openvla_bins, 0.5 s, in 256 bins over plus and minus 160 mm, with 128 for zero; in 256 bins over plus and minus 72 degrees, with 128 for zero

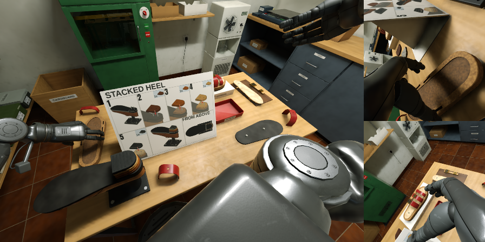R 288 -256 369, -76 -2 65, 62 -34 71, 96, tips 15 -12 123, 21 106 124, 4 106 125, -13 107 122, -28 104 102. L -401 81 568, -13 31 94, -95 23 -21, 96, tips 15 12 123, 24 -105 124, 6 -106 125, -10 -40 66, -21 -39 60. Base. Head -38 48. Camera 552, 3 -64 -77

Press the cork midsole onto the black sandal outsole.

128 128 128 128 128 128 255 128 128 128 128 128 128 128 128 128 128 128 128 128 128 128 128 142 145 128 129 129 255 128 128 128 128 128 128 128 128 128 128 128 128 128 128 128 128 128 128 128 128
